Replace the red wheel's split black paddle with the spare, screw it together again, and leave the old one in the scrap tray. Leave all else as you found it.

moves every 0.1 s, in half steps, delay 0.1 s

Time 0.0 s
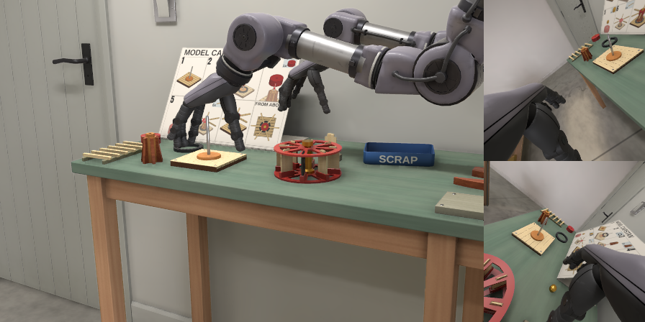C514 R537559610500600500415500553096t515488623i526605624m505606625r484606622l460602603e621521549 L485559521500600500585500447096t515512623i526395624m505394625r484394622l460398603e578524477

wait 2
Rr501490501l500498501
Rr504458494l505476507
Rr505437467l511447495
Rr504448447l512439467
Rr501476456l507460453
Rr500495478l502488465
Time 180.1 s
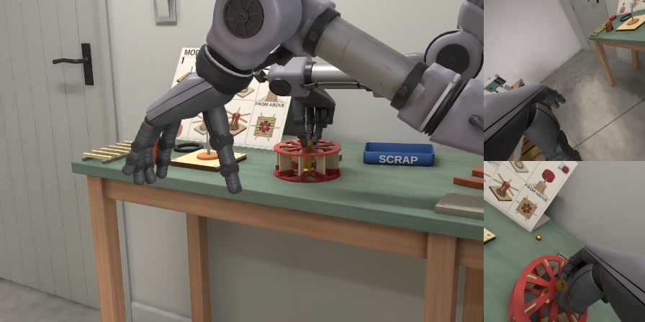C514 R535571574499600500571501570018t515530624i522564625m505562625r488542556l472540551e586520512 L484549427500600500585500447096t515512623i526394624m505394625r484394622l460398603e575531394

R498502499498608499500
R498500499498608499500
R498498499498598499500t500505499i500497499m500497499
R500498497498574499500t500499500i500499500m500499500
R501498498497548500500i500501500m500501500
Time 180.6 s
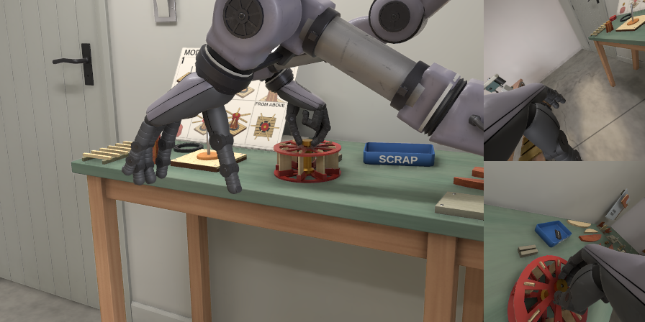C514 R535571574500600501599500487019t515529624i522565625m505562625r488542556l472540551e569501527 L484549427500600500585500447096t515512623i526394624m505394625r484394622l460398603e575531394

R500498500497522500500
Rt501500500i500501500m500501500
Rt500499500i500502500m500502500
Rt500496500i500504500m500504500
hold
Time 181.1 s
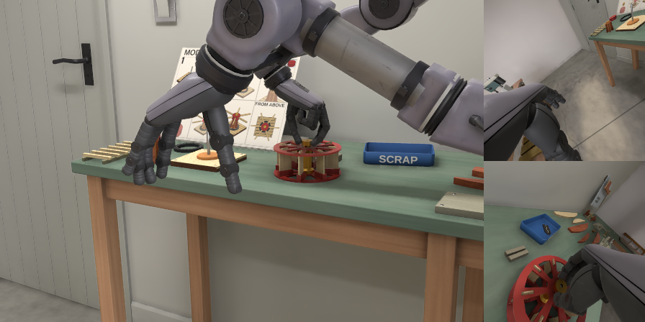C514 R535571574500600500597500478024t515527624i522567625m505565625r488542556l472540551e567498529 L484549427500600500585500447096t515512623i526394624m505394625r484394622l460398603e575531394

Ri500502500m500505500r500499502l500499502
R500500500500496500500r500499505l500499504
R498500499500480500500r500497506l500499505
R497498498500456500500r500498506l500499505
R497498498500428500500r500499505l500499504
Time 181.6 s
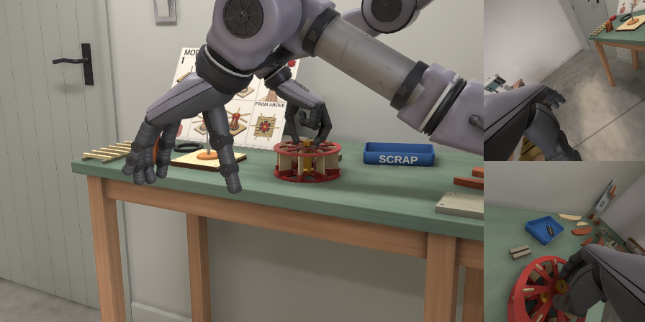C514 R535570574500600499600500494030t515524624i522569625m505569626r489540562l473538556e569502526 L484549427500600500585500447096t515512623i526394624m505394625r484394622l460398603e575531394

R498500499500404500500l500499503
R501502498502392501500i500501500r500501502l500500502
R501500498502392501500
R501500498502392501500r500500501
R498500499502388501500
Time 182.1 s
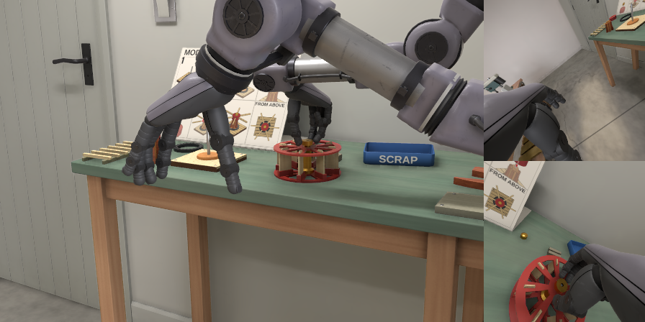C514 R534570574500600499562501579031t515524624i523570625m505570626r489540566l473538559e588521510 L484549427500600500585500447096t515512623i526394624m505394625r484394622l460398603e575531394

R500502500502388501500
R502500501502392501500
R502500501502392501500
R500500500502390501500
R500500500499392502500
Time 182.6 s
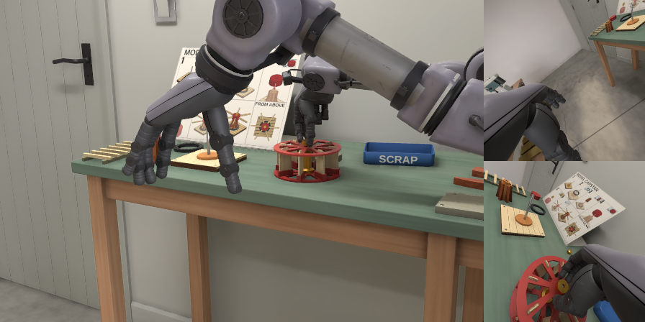C514 R535570573501600500463500593031t515524624i523570625m505570626r489540566l473538559e612530507 L484549427500600500585500447096t515512623i526394624m505394625r484394622l460398603e575531394

R500500500499392502500
R500500500499388502500
R502498501498388503500
R500498503498392503500
R500498503496390502500
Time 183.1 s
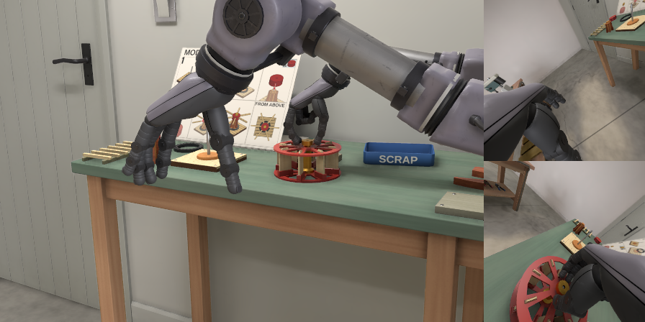C514 R535571573501600502401501517031t515524624i523570625m505570626r489540566l473538559e627526527 L484549427500600500585500447096t515512623i526394624m505394625r484394622l460398603e575531394

R499498502497390500500
R499496504497388500500
R500498503497390500500
R499498502497392500500
R497498500496392499500
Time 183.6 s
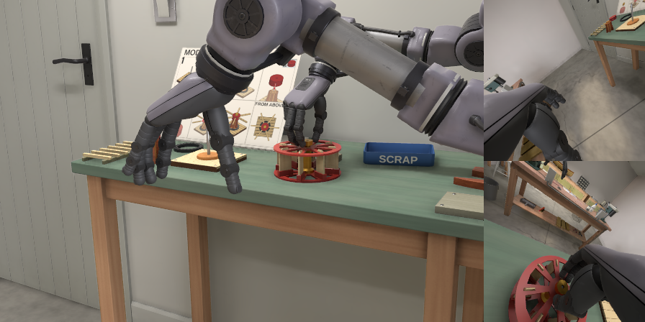C514 R535571574500600502434502425031t515524624i523570625m505570626r489540566l473538559e611516543 L484549427500600500585500447096t515512623i526394624m505394625r484394622l460398603e575531394

R496498502497390498500i500499500m500498500
R498496503498388499500t500504500i500496500m500495500
R497498500498394499500i500495500m500495500
R498498499498412496500i500495500m500494500
R498496496500436497500t500503500i500495500
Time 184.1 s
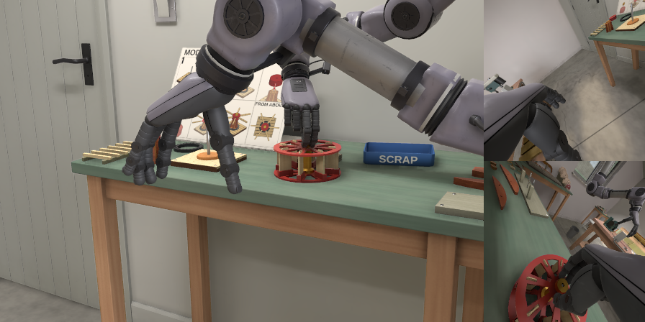C514 R535571575499600500525500403023t515528624i522566625m505564626r489540566l473538559e577498543 L484549427500600500585500447096t515512623i526394624m505394625r484394622l460398603e575531394

R501496498500462497500t500503501i500500499m500499500
Rt500503501i500501500
R500498500501498498500t500502499i500498499m500497499
Rt501505498i499494499m500494498r500501498l500500498
Rt501508497i499493499m500493497r500500497
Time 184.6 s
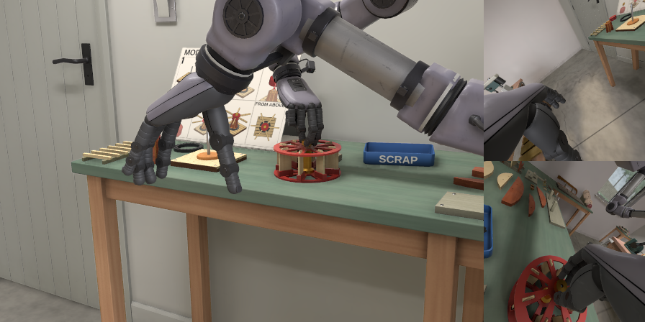C514 R535571574500600500541500409020t515529624i522564625m505562625r489540566l473538559e571493542 L484549427500600500585500447096t515512623i526394624m505394625r484394622l460398603e575531394

Rt501507498i500497499m500496498l500500497
R499500502500504500500t501508498i500497499m500496498r500500497
R499500502500524500500m500496499r500500497l500500498
R499502502500548500500i500496500l500500498
R502502501500560500500t501509498r500500497l500500498
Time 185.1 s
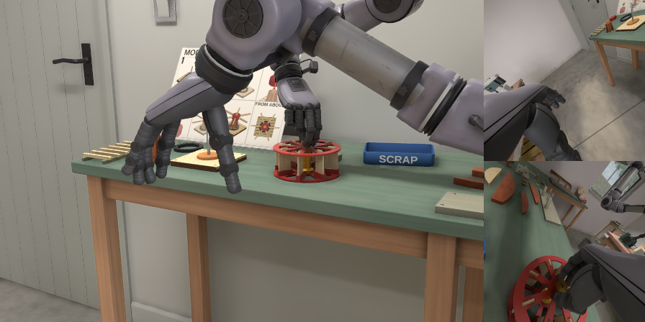C514 R535571574500600500524500403019t515529624i522564625m505562625r489540561l473538555e576498543 L484549427500600500585500447096t515512623i526394624m505394625r484394622l460398603e575531394

R502502501499564502500t501510498i500495499m500494498l500501498
R502502501499550502500t501510497i500494498r500501497l500501498
R502502501500534500500l500501498
R500502500500518500500r500501498l500501498
Rr500501498
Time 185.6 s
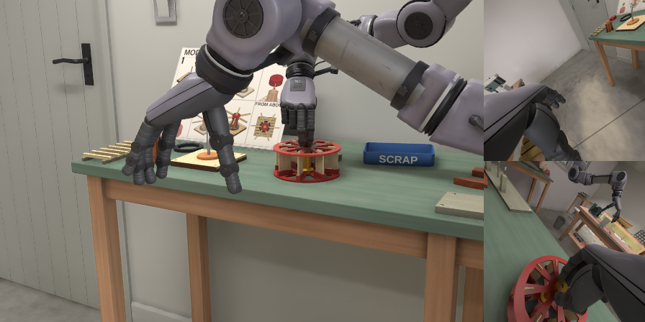C514 R535571574500600500485500401018t515529624i522563625m505561625r488541557l473539552e590507544 L484549427500600500585500447096t515512623i526394624m505394625r484394622l460398603e575531394

R502500501
hold
hold
R500502500500512500500
R500502500500524500500
R502502501500536500500
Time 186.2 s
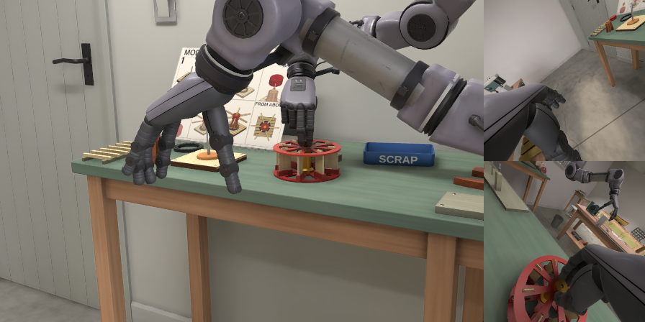C514 R535571574500600500478500402018t515529624i522563625m505561625r488542556l472539552e593509544 L484549427500600500585500447096t515512623i526394624m505394625r484394622l460398603e575531394

R500502500500550500500
R502502501500566500500
R500502500502578501500
R500502500502592501500
R500502500499602502500
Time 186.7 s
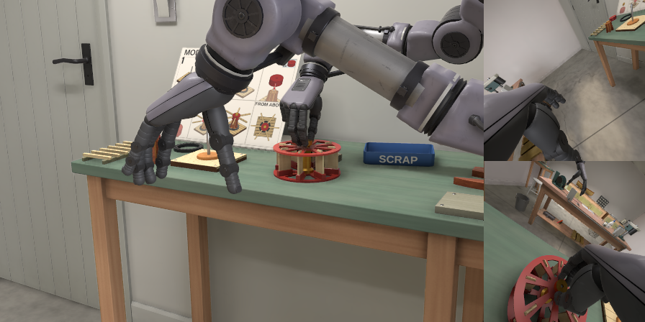C514 R535571575501600501428501431018t515529624i522563625m505561625r488542556l472539552e614518542 L484549427500600500585500447096t515512623i526394624m505394625r484394622l460398603e575531394

R500502500499604502500
R500502500502606501500
R500502497502606501500
R500502497502608501500
R498502499502608501500t504511497r500501500l500501499
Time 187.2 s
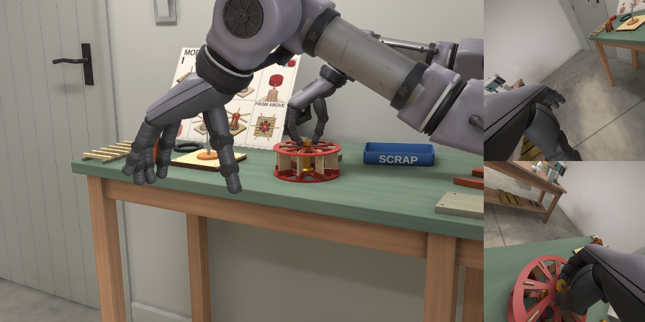C514 R535571575501600499402501521018t514529624i522563625m505561625r488542556l472539551e626527525 L484549427500600500585500447096t515512623i526394624m505394625r484394622l460398603e575531394

R498502499503606500500
R498502499501604498500
R498500499501608498500
R497500500503608500500
R500500500500486500500
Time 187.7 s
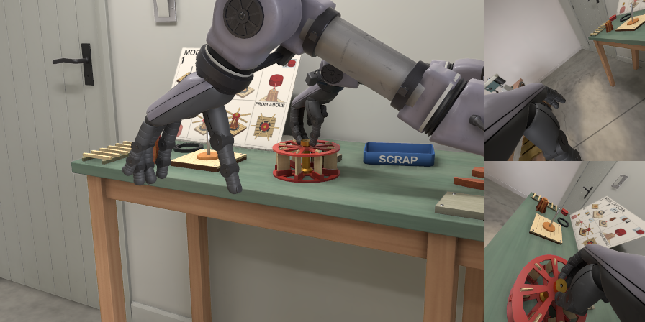C514 R535571575500600499464501593016t514530623i522564625m505558625r488543556l472540551e611529507 L484549427500600500585500447096t515512623i526394624m505394625r484394622l460398603e575531394

hold
hold
Rt500504499i499492498
Rt500503500m500499500
Rt500501500i500495499
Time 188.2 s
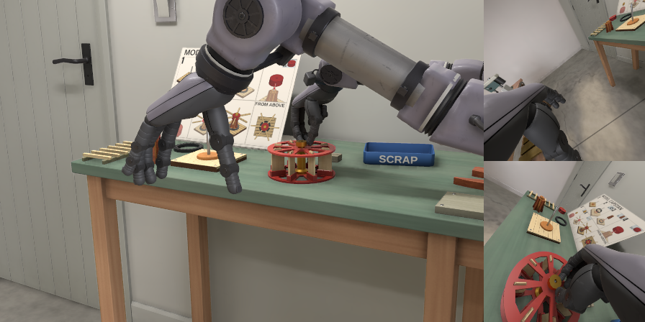C514 R535571575500600499449501586007t516536622i522561624m505556623r488543556l472540551e616530510 L484549427500600500585500447096t515512623i526394624m505394625r484394622l460398603e575531394

Rt499499501i500500501m500501501
Rt499497501r500500501l500499501
Rr500499503l500499502
Rl500499503
R498498499t500496501i500503500m500504501r500498504l500499504
R495496497t500492501i501508500m500510501r500499505l500499505
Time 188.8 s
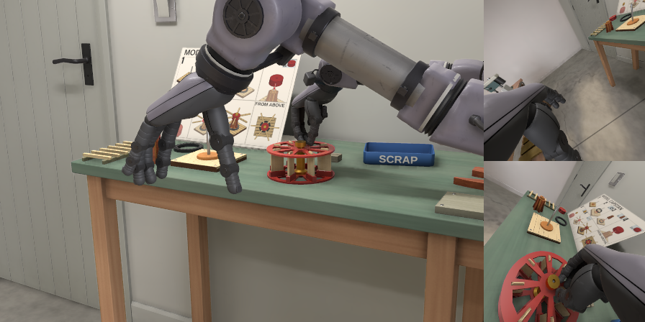C514 R535571575500600499449501586008t515535623i522560625m505556624r488542558l472539553e616530510 L484549427500600500585500447096t515512623i526394624m505394625r484394622l460398603e575531394

R489498492t500490501i501510500m500513501r500499506l500499505
R485500490t500492501r500499505l500499504
R484500488
R487498491500496500500t500505500i500497500m500496500
R493498495502480501500t500507500r500500501
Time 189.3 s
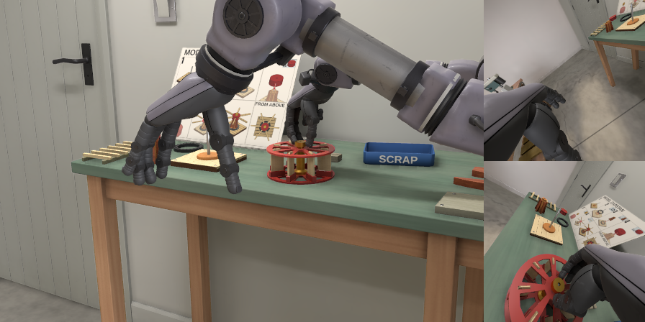C514 R532571572500600498448501586031t515524624i523570625m505570626r489540565l473538559e613530508 L484549427500600500585500447096t515512623i526394624m505394625r484394622l460398603e575531394

R498498499504466501500i500496500m500494500
R502500501503460500500t499500500i500496500m500495500
R500500500500466500500t500499500i500496500
R500500500500480500500t500504499i500499500m500499499
Rt501510497i500499499m500499498r500500498l500500499
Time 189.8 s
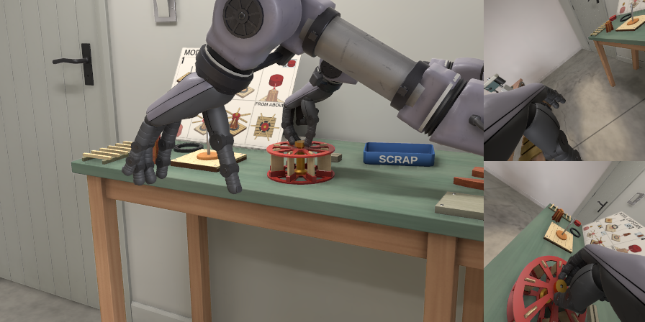C514 R531571572500600501426500568021t515528625i522565626m505562626r489540566l473538559e617530512 L484549427500600500585500447096t515512623i526394624m505394625r484394622l460398603e575531394

Rt501511497i500497499m500497498r500500497l500500497
Rt501508498
Rr500500497
R499500502r500500497l500500498
R499500502499508502500l500500498
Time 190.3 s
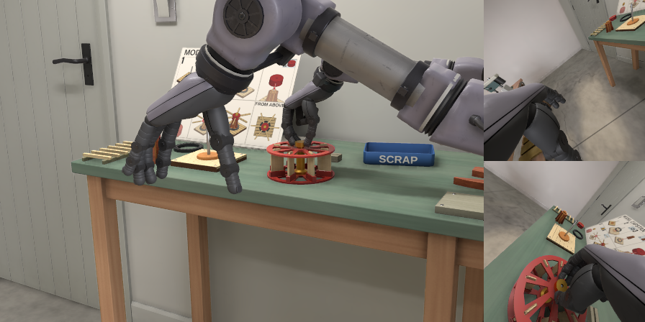C514 R531571572500600500426500567019t515530624i522565625m505563625r489540562l473538556e617530512 L484549427500600500585500447096t515512623i526394624m505394625r484394622l460398603e575531394

R499500502500532500500r500500497l500500498
R500502500500554500500l500501498
R500502497500562500500i500496499r500501497l500501498
R498502499500558500500t502508498m500496499l500501498
R498502499501546498500t503509498i500494498r500501498l500501498
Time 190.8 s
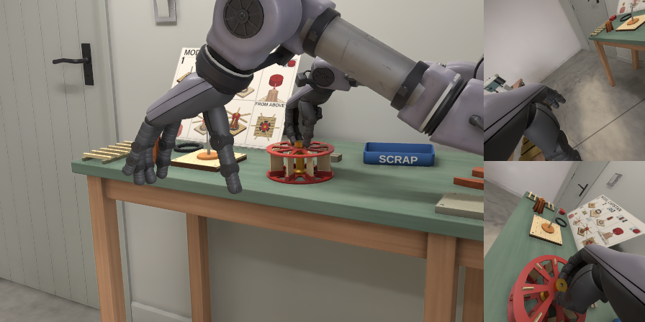C514 R531571572500600500461500592018t513531624i522565625m505562625r488541558l473539553e610529506 L484549427500600500585500447096t515512623i526394624m505394625r484394622l460398603e575531394

R498502499501530498500t504510498r500501498
Rl500501499
R500500500500504500500t505510498r500501499
Rr500501499
hold
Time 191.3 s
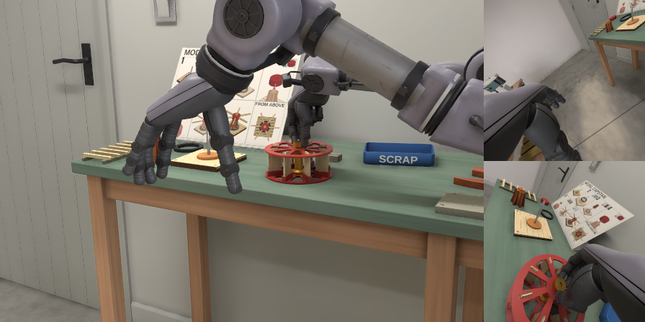C514 R531571572500600500474500597016t514532624i522566625m505560624r488542556l472540551e607529504 L484549427500600500585500447096t515512623i526394624m505394625r484394622l460398603e575531394

hold
hold
Ri499492498
Rt503506498i499493498m500501500
Rt501503499i500497499
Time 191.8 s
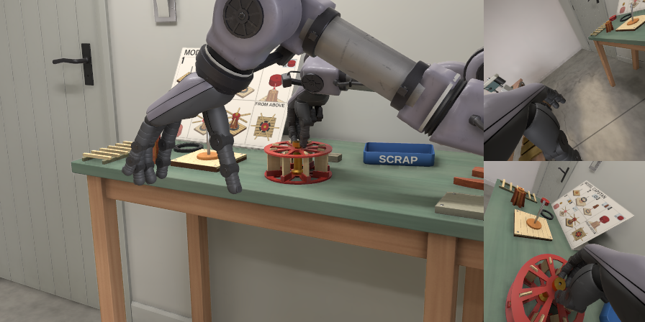C514 R531571572500600500474500597016t515532624i522566625m505559624r488543555l472540551e607529504 L484549427500600500585500447096t515512623i526394624m505394625r484394622l460398603e575531394

Rt499500500i500501500m500501500
R500494500t500499500
R500484500i500501500m500501500
R500476500500490500500t500499500i500501500
R498472499500478500500t500497500i500502500m500503500r500500501l500500501
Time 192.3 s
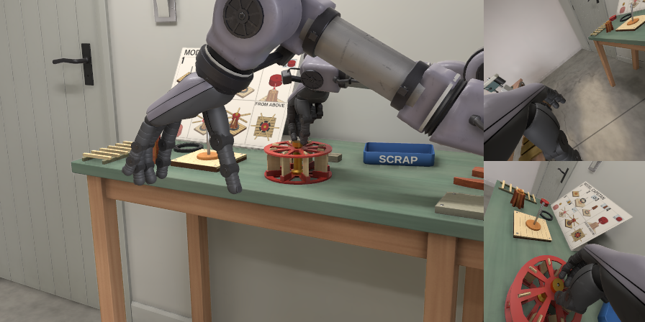C514 R531568572500600500471500596019t515531624i522568625m505561624r488543555l472540551e607529505 L484549427500600500585500447096t515512623i526394624m505394625r484394622l460398603e575531394

R501468498500462500500t500493500i501506500m500508501r500499505l500499504
R503464500500448500500t500490500i501508500m500512501
R506464499500444500500t500489500i501511500m500513501r500499505l500499505
R507462497500444500500t500488500i501511500m500513500r500499505l500499504
R519460491498448499500t500488500i501511500m500512500r500499505l500499504
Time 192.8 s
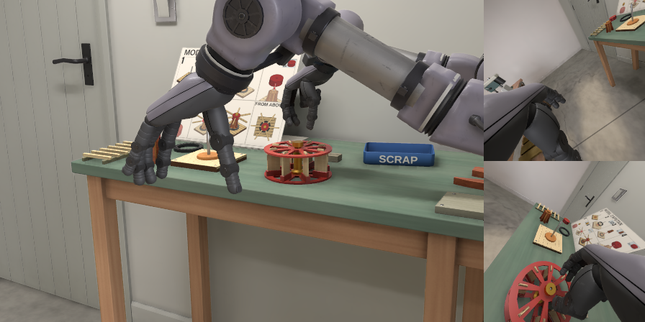C514 R532558571500600501432499574045t515518624i523580625m505576625r489541562l473538557e615530511 L484549427500600500585500447096t515512623i526394624m505394625r484394622l460398603e575531394

R533456489498454499500t500488500i501511500m500512500r500499504
R535462485499462502500t500490500i501509500m500509500
R526472487499472502500i500504500m500506500
R516486492498484499500
R506496499i500498500
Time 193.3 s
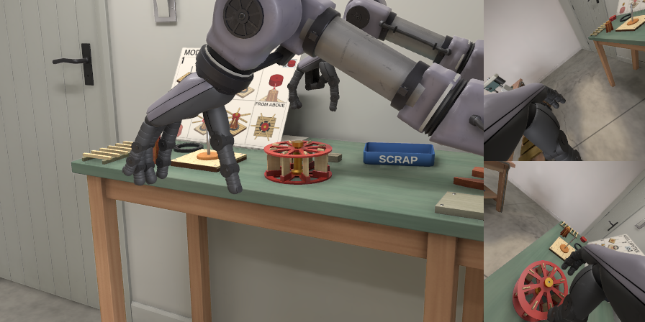C514 R539550568500600501413500549071t514504624i525591625m505589625r489540566l473538559e628528520 L484549427500600500585500447096t515512623i526394624m505394625r484394622l460398603e575531394

hold
R500500500
hold
hold
hold
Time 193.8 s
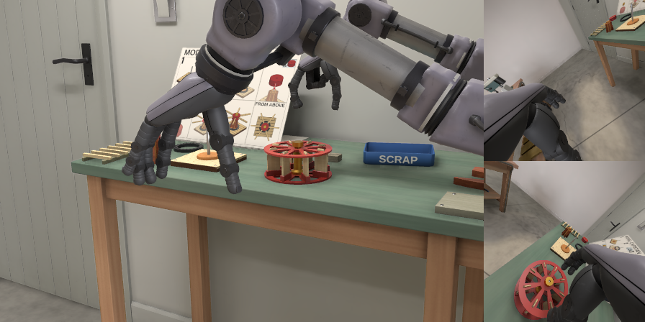C514 R539550568500600500413500549071t514504624i524589625m505589625r489540566l473538559e628528520 L484549427500600500585500447096t515512623i526394624m505394625r484394622l460398603e575531394

hold
hold
hold
hold
hold
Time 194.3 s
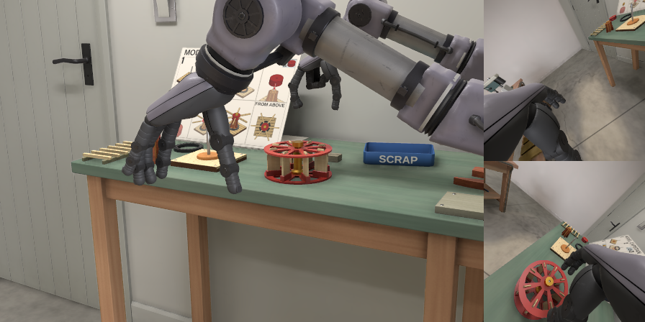C514 R539550568500600500413500549071t514504624i524589625m505589625r489540566l473538559e628528520 L484549427500600500585500447096t515512623i526394624m505394625r484394622l460398603e575531394

done
